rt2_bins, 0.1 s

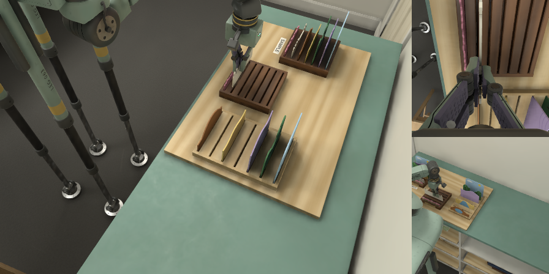R 623 88 124, 1 0 -100, 99 -12 1, 2. Base. Camera 763 -621 794, -19 54 -82, 95 33 0

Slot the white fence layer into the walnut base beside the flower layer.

0 127 129 122 128 128 128 255 128 128 128
